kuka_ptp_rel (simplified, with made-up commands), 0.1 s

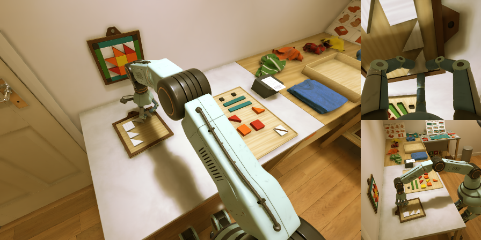R joints -8 53 53 -2 65 44, 634 89 38, -1 -1 -100, 82 -58 0, 24, tips 0 -22 133, 17 9 133, -16 10 133. Torso joints 221. Base. Camera 46 178 664, 58 -27 -77, -43 -90 0

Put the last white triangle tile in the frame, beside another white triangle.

PTP_REL {A1 -0.05, A2 0.26, A3 -0.40, A4 -0.02, A5 0.15, A6 0.05}
GRIP(9.0)
